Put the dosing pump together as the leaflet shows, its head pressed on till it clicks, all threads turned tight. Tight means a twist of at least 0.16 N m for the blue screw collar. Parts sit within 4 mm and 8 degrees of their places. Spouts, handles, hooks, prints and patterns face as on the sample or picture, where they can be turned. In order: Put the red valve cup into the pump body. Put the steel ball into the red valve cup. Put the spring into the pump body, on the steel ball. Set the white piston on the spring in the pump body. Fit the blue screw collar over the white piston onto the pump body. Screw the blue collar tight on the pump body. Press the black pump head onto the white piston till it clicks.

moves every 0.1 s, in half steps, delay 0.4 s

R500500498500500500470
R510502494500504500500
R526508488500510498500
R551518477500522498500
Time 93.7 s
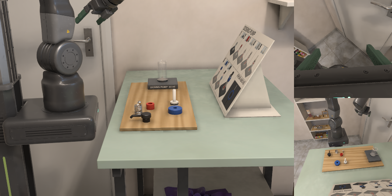C518 R436538635431559541560516578110e418450559

R573526468501534496500
R588532459499548494500
R595534454497558493500
R594536450497564493500
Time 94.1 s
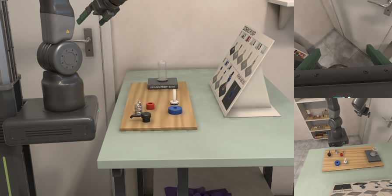C518 R439539633433559545564515575100e417450560

R591536445496568491500
R582534441496570491500
R574534437494572492500
R567534432493572494500
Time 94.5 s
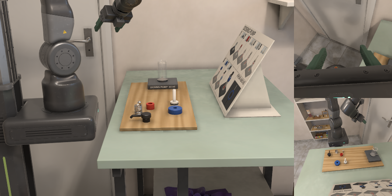C518 R458546624456562565587513547080e416450561

R561532426493572494500
R554532418493572496500
R546532410490572498500
R537532402490570498500
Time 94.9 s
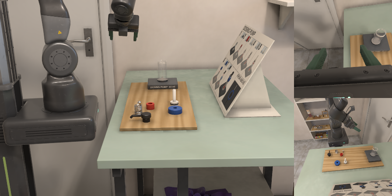C518 R475553612496565576600508498080e410450561

R529530394490570498500
R518530387492566500500
R506528386492560500500
R500526395494548501500
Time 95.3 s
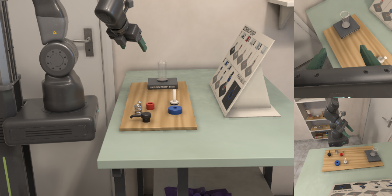C518 R486560594535568564585505448080e401452563

R494520410496532501500
R494516431498518501500
R495512452498508501500
R498506473
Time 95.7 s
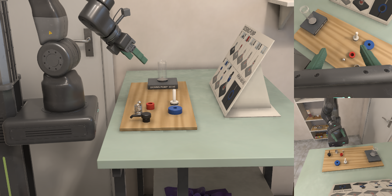C518 R489566571559571539554501416080e396453568

hold
hold
R501502502500500500472
R504516509
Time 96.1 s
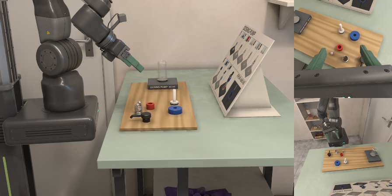C518 R487569557562572531544500410080e403452573

R510534517500502502500
R520556529497506503500
R526574537497508503500
R526584539499510504500
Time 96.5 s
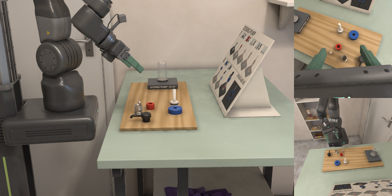C518 R487569557562572531544500410080e405451572

R525584535499510504500
R524578528499510504500
R524570522499508504500
R518556512
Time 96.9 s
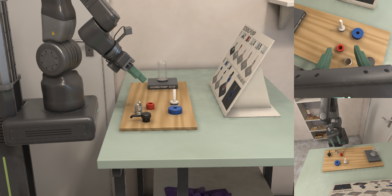C518 R491582564562573527540500408052e422450564

R513540505
R508522502500502498500
hold
hold
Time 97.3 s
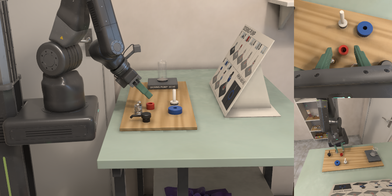C518 R496598569561576522534500406052e459458547

hold
hold
hold
R500498502
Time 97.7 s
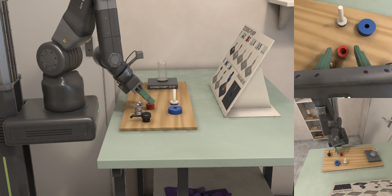C518 R498602570562576522533500406052e473466540

hold
R498500501
R498500501
hold
R501502502
R507510504500498500500
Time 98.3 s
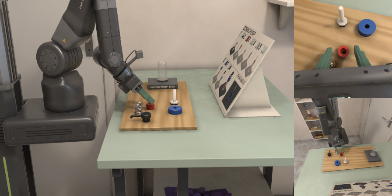C518 R498602570562576522533500406052e473466540

R511516505
R508518502
R502516500
R500508500
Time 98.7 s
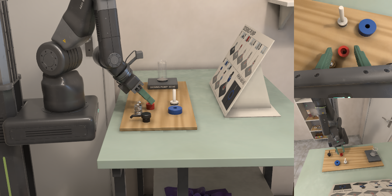C518 R498602570562576522533500406052e474466540

hold
R500498502500500500470
hold
hold
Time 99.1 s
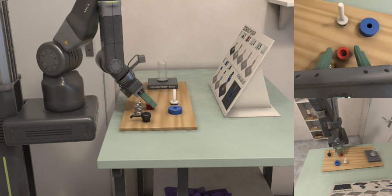C518 R500606571561576522534500406052e480471537

R498500500
hold
hold
hold
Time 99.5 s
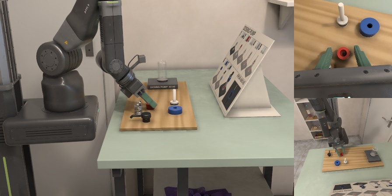C518 R500606571561576523534500406052e481471537

R500500502498500500494
hold
hold
hold
R500484500
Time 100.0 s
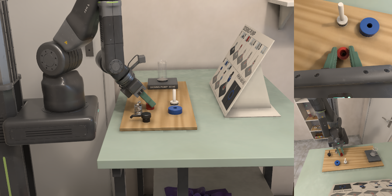C518 R500606571561576522534500406028e481472537

R499464504
R499442514502494500500
R499428522502488500500
R503424531498480500500
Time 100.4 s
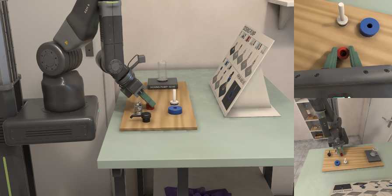C518 R500606571561576522534500406028e481472537

R506428543498476500500
R510434554500472500500
R513442569500468500500
R514454579500466500500
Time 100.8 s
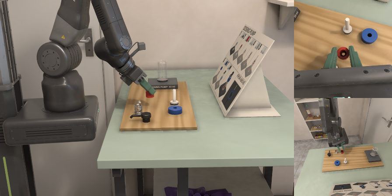C518 R500593574560575527540501408028e458457552

R513468583500464500500
R511478585500462502500
R510484587501462502500
R512490589502464500500
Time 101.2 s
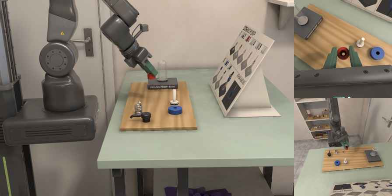C518 R502580587553575539559499420028e432450564

R513496593502464500500
R514498598500462500500
R516500600500464500500
R514500600502470500500
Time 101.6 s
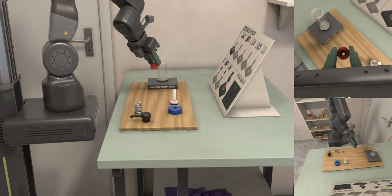C518 R505575605540576551579500439028e431450567

R512500589502478500500
R510500570502486499500
R507500547
R504500528500498500500
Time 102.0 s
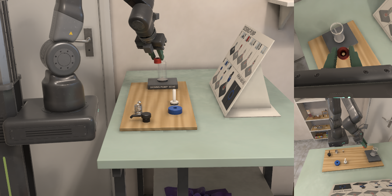C518 R508575626525576560592500461028e441452573

R501498513
hold
hold
hold
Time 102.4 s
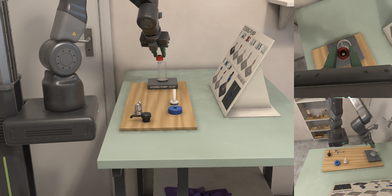C518 R510576640520575562595500470028e448454581

hold
hold
R499498496
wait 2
R499500498
hold
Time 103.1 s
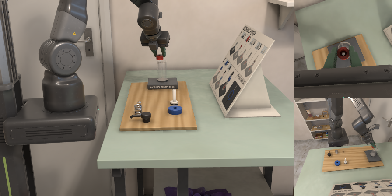C518 R510576641520576562595500470028e448455582

R501500502
R506500512
R510502519
R510502521
R508504516
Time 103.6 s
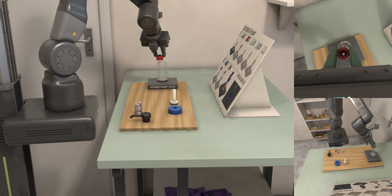C518 R510576641520576562595500470028e448455581

R504506509
R501508502
R499512498
R499514498
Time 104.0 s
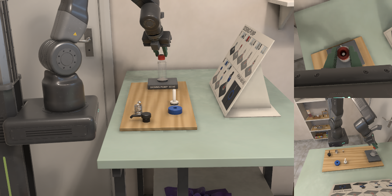C518 R512576645520576562595500470028e450456583

R499512498
R499512498
R499516498
R498516500
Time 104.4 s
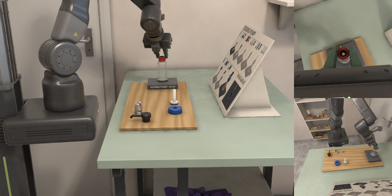C518 R512579645520576562595500470028e452456585

R498508500
R498502500500500500513
hold
hold
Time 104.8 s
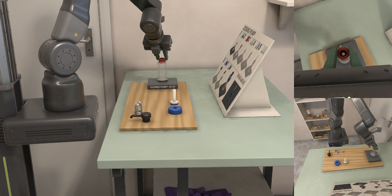C518 R512580645520575563595500470028e454457586

hold
hold
R500500498
hold
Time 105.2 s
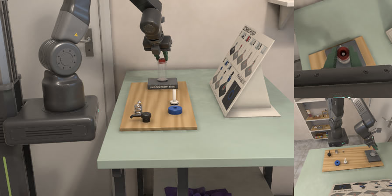C518 R512581645520575563595500470028e454457586

hold
hold
R496480493
R492464482
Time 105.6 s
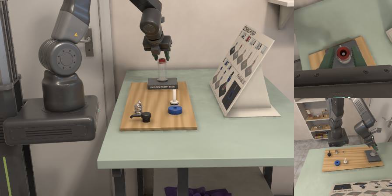C518 R513581645520575563595500470041e454457586

R480466452500504500500
R469482423500510500494
R463500403500516500500
R461514396500520500500
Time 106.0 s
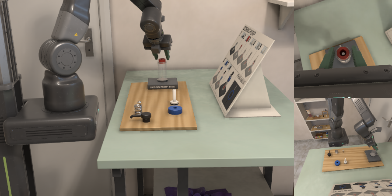C518 R512578644520575563595500470041e453457585

R461522394500522500500
R459522396500524500500
R459522396500524502500
R459524396498524501500
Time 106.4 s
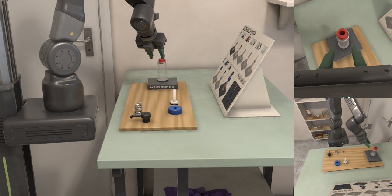C518 R506576628525575561592500462041e444453576

R461528396498524500500
R461532396500524500500
R464538399500522502500
R469546406500518502500
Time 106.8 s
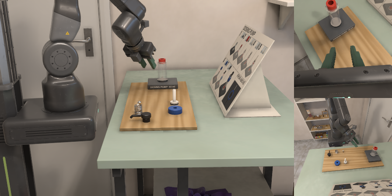C518 R497580606535575556584500446035e437451568

R478556427498512500500
R489562450498508500500
R499552477
R503538495
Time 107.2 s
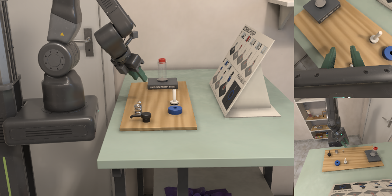C518 R489588584544575549574500433035e440451562

R501520504
R500506502
hold
hold
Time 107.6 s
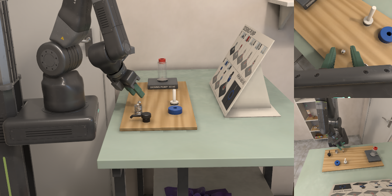C518 R488599575546575546571500429035e462459546

hold
hold
R499500504
hold
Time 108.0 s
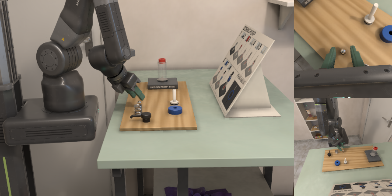C518 R488601575546576546571500429035e467462543

hold
hold
R505510505
R508520510
R508522508
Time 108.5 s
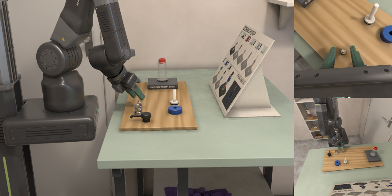C518 R488601576546576546571500429035e467462543

R503518505
R500510502
hold
hold
R500500500502500500475
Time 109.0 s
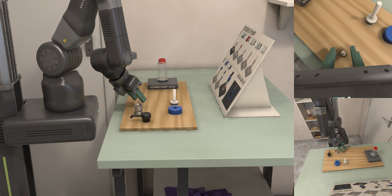C518 R489604577546576546571500429035e474466541

R500500500
R500500502500500500500
hold
hold
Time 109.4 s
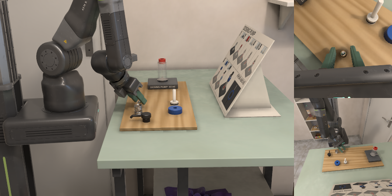C518 R489605577546576546571500429035e477468539

R498498500
hold
hold
hold
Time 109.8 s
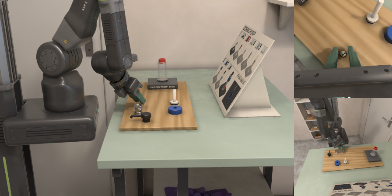C518 R489605577546575547571500429014e477468539

R500484502
R499464504
R502440511500496500500
R505422522500492500500
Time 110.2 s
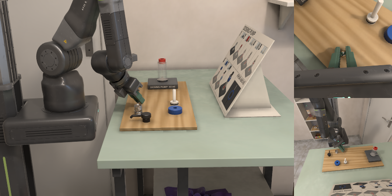C518 R489605577546575547571500429013e477468539

R513412540498488500500
R519414558500484500500
R525428576500480500500
R531444587502478500500
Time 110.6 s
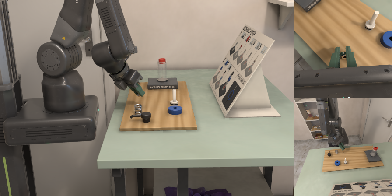C518 R490596578545575548572501431013e464460548

R535460597502478500500
R534474600502476500500
R533486602500476500500
R535494603500478500500
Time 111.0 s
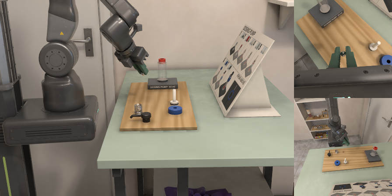C518 R494580592539576553581500441013e432450564

R535498603502480500500
R534500598502482500500
R531500587502486500500
R524500571502490500500
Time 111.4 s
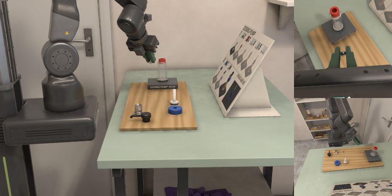C518 R501575613529576559590500456013e433451568

R517500551
R513500534
R507500516
hold
